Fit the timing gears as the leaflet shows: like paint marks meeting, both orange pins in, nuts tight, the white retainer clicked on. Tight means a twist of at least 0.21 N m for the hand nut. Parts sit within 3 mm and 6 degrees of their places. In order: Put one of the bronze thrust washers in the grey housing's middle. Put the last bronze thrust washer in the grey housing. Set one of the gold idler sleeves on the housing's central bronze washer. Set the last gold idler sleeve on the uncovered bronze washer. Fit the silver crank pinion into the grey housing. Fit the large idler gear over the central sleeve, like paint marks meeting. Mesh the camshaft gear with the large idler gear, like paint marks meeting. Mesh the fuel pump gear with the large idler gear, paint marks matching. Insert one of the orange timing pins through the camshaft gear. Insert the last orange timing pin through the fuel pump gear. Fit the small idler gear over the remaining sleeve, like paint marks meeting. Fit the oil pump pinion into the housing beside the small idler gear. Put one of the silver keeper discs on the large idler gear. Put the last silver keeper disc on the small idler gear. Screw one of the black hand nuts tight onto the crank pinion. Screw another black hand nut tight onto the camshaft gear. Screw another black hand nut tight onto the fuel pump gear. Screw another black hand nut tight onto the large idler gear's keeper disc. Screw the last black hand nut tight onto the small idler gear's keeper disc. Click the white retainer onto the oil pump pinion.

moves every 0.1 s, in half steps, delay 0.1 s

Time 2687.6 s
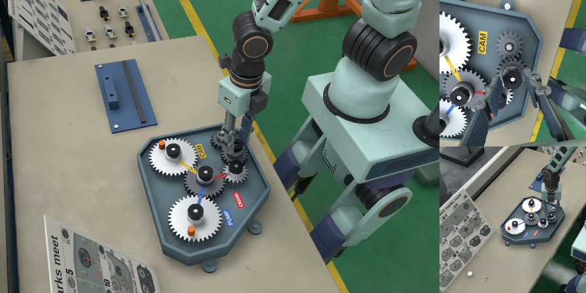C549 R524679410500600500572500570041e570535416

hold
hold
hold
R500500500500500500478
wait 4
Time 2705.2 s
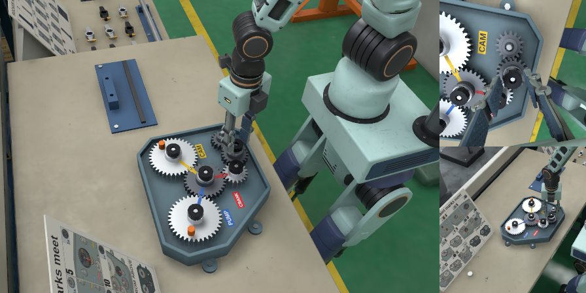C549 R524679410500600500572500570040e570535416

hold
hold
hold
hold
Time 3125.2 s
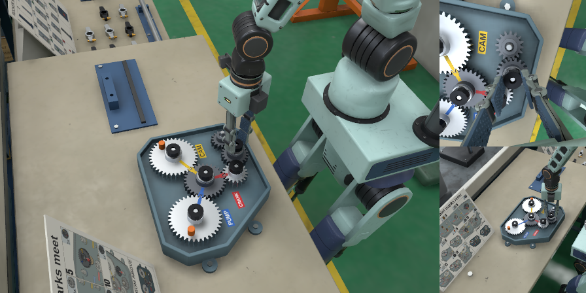C549 R524679410500600500572500570031e570535416

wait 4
R500500500500500500514
R500500500500500500509
hold
hold
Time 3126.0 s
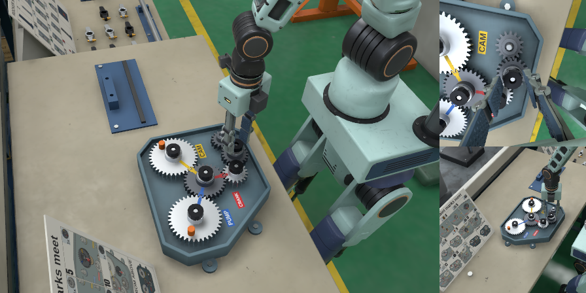C549 R524679410500600500572500570041e570535416

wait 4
R500500500500500500478
hold
hold
hold
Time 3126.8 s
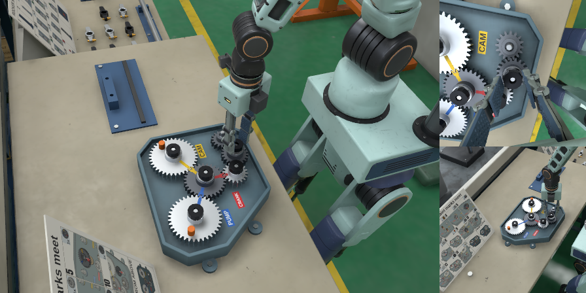C549 R524679410500600500572500570033e570535416

hold
hold
hold
hold
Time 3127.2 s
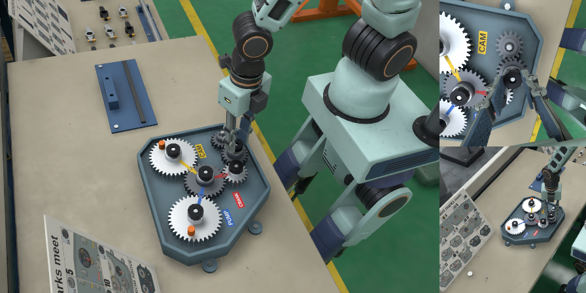C549 R524679410500600500572500570031e570535416

hold
hold
hold
R500500500500500500514
R500500500500500500509
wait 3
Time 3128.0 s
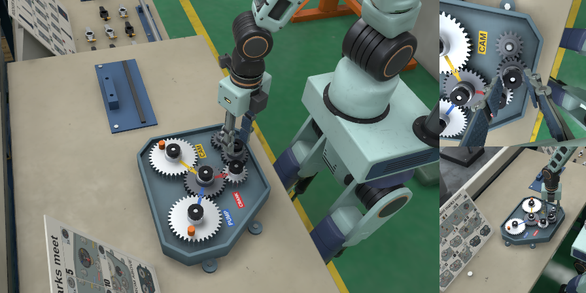C549 R524679410500600500572500570040e570535416

hold
hold
hold
R500500500500500500478
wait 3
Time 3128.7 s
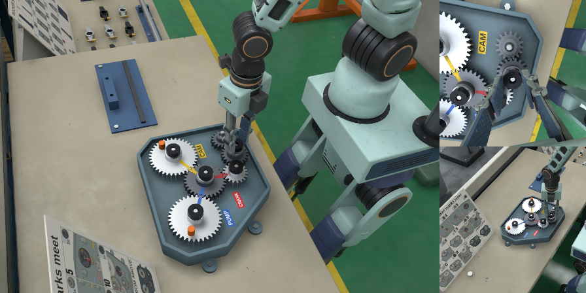C549 R524679410500600500572500570032e570535416

hold
hold
hold
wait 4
R500500500500500500515
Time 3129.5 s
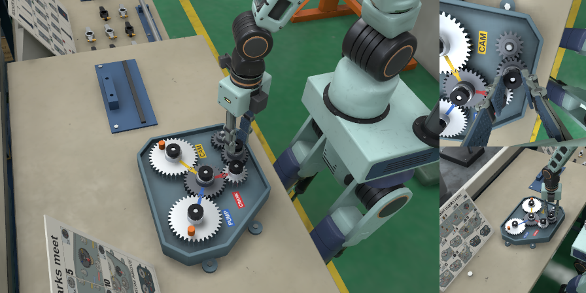C549 R524679410500600500572500570031e570535416

R500500500500500500509
hold
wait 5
R500500500500500500478
hold
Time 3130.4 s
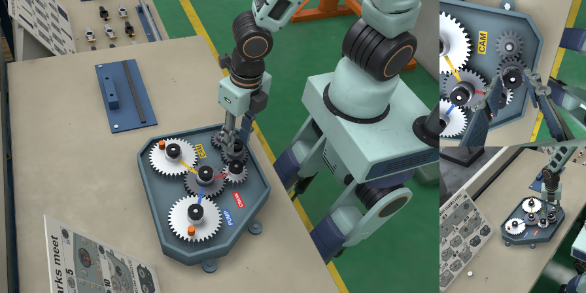C549 R524679410500600500572500570040e570535416

hold
hold
hold
hold
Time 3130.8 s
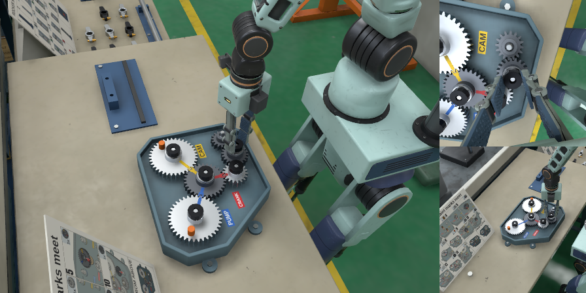C549 R524679410500600500572500570032e570535416

hold
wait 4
R500500500500500500514
R500500500500500500509
hold
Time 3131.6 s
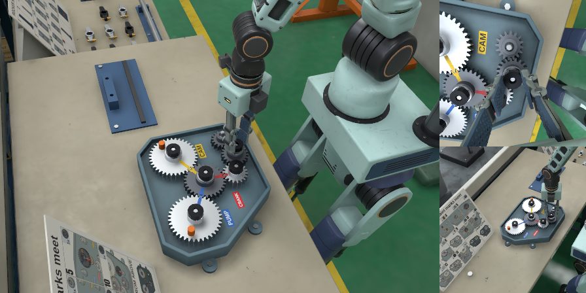C549 R524679410500600500572500570032e570535416

hold
hold
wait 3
R500500500500500500478
hold
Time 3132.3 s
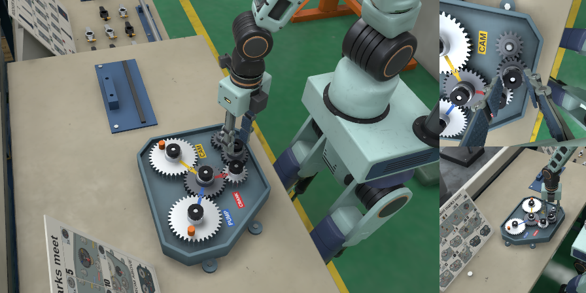C549 R524679410500600500572500570040e570535416

hold
hold
hold
hold
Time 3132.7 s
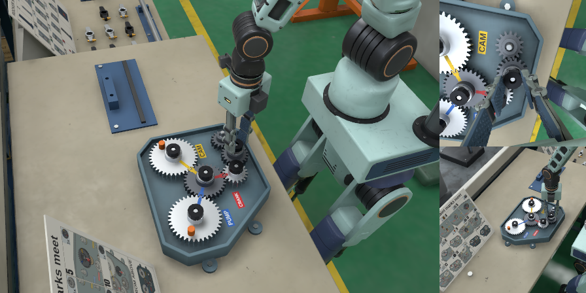C549 R524679410500600500572500570031e570535416

hold
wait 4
R500500500500500500514
R500500500500500500509
hold
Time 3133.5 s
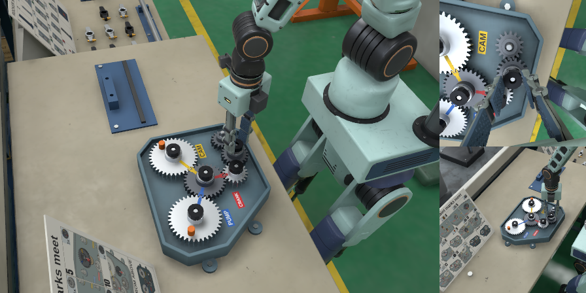C549 R524679410500600500572500570038e570535416

hold
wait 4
R500500500500500500478
hold
hold
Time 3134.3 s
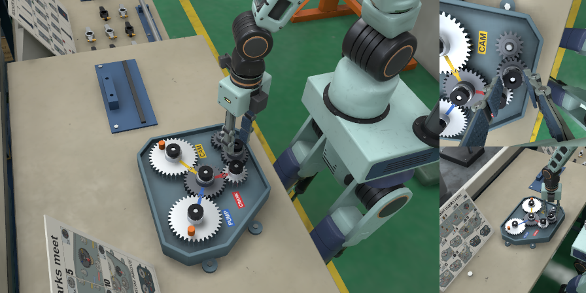C549 R524679410500600500572500570037e570535416

hold
hold
hold
hold
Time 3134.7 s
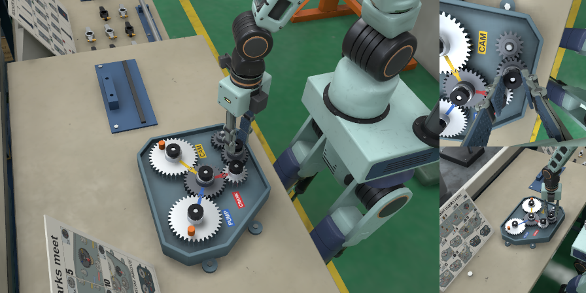C549 R524679410500600500572500570031e570535416

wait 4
R500500500500500500515
R500500500500500500509
hold
hold
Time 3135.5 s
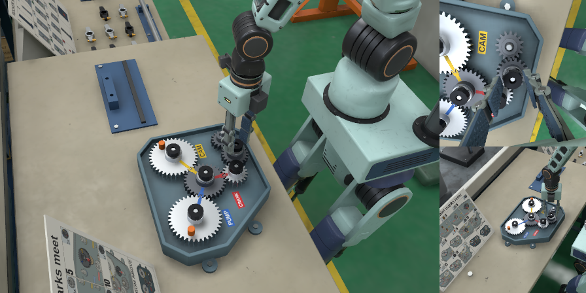C549 R524679410500600500572500570041e570535416

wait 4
R500500500500500500478
hold
hold
hold
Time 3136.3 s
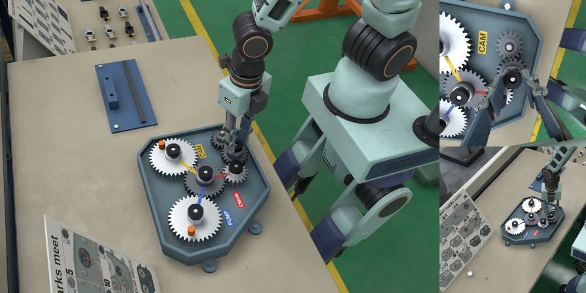C549 R524679410500600500572500570032e570535416

hold
hold
hold
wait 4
R500500500500500500514
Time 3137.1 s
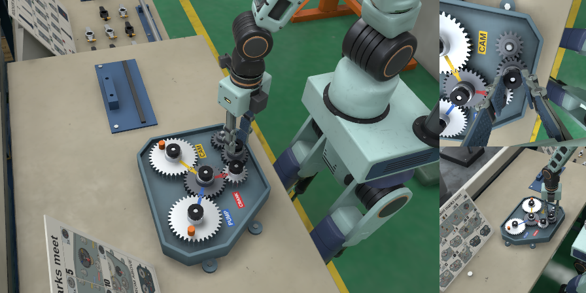C549 R524679410500600500572500570031e570535416

R500500500500500500509
hold
hold
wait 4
R500500500500500500478
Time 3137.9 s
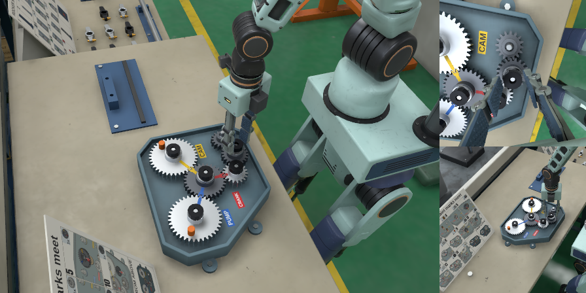C549 R524679410500600500572500570041e570535416

hold
hold
hold
hold
